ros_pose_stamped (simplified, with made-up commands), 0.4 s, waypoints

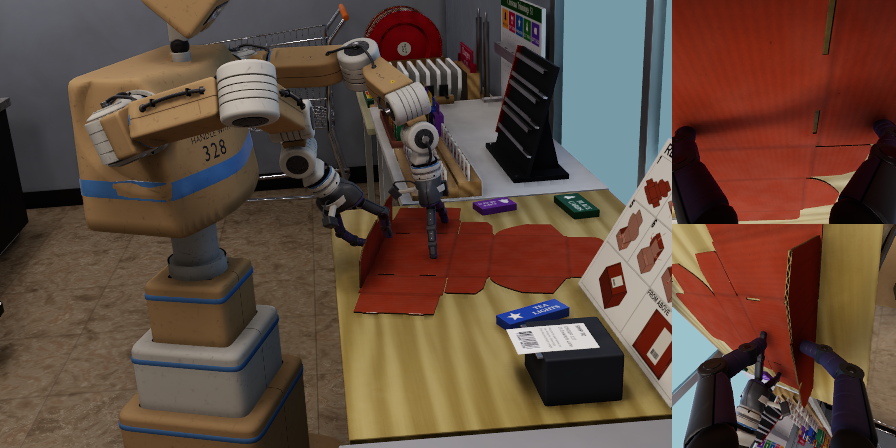R 414 -58 76, 46 38 -80, -89 15 -44, 38, tips 0 -28 146, 0 26 145. L 509 126 -3, 16 1 -99, -5 100 0, 126, tips 0 101 126, 0 -103 128. Base. Camera 807 -1561 669, -28 90 -34, 96 27 -7
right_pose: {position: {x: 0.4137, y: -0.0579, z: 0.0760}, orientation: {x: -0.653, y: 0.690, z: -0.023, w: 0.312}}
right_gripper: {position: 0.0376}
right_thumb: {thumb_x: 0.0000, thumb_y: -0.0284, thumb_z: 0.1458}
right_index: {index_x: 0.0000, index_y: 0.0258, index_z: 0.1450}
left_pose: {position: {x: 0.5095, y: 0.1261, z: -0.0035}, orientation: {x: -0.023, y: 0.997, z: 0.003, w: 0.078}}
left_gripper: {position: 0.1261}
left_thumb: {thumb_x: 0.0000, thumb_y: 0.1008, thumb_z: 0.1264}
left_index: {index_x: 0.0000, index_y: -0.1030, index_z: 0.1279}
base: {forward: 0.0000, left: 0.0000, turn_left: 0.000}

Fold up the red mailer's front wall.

right_pose: {position: {x: 0.4466, y: -0.0587, z: 0.0518}, orientation: {x: -0.644, y: 0.697, z: -0.024, w: 0.314}}
right_gripper: {position: 0.0299}
right_thumb: {thumb_x: 0.0000, thumb_y: -0.0286, thumb_z: 0.1459}
right_index: {index_x: 0.0000, index_y: 0.0182, index_z: 0.1447}
left_pose: {position: {x: 0.5066, y: 0.1278, z: -0.0093}, orientation: {x: -0.014, y: 0.997, z: 0.021, w: 0.075}}
left_thumb: {thumb_x: 0.0000, thumb_y: 0.1012, thumb_z: 0.1256}
left_index: {index_x: 0.0000, index_y: -0.0982, index_z: 0.1318}
